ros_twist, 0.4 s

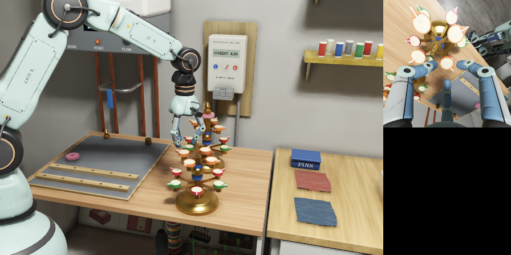R 303 -382 213, -5 1 -100, -25 97 2, 44, tips 0 -30 147, 26 15 147, -26 15 147. Base. Camera -695 -660 676, 90 23 -38, 25 -97 0

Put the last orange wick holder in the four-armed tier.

twist: {linear: {x: -0.002, y: -0.001, z: -0.040}, angular: {x: 0.00, y: 0.00, z: 0.00}}
gripper: {position: 0.044}
thumb: {thumb_x: 0.000, thumb_y: 0.000, thumb_z: 0.000}
index: {index_x: 0.000, index_y: 0.000, index_z: 0.000}
middle: {middle_x: 0.000, middle_y: 0.000, middle_z: 0.000}
cmd_vel: {linear: {x: 0.000, y: 0.000}, angular: {z: 0.000}}
